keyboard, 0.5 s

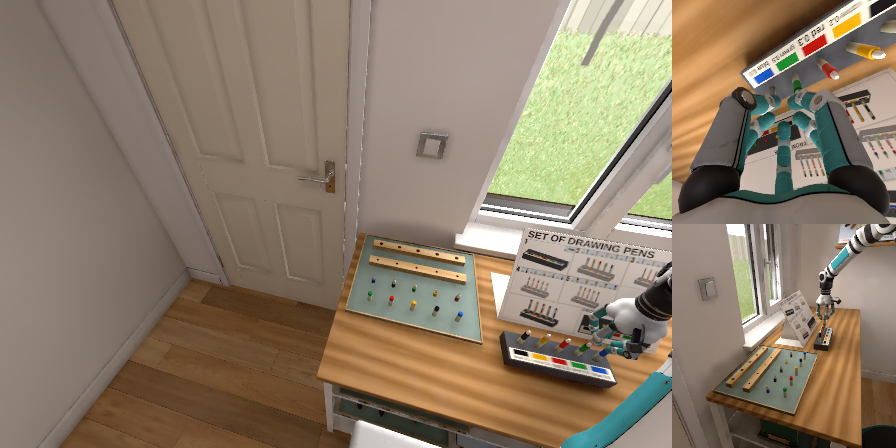R 685 712 333, 0 100 0, 13 0 99, 26, tips 0 -20 146, 19 -6 146, 11 17 147, -13 18 146, -19 -6 146. Base. Camera 845, 0 68 73, 100 0 0

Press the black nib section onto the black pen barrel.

> a98 r6 w51 z3 index 0 -1 0 ring 1 -1 0
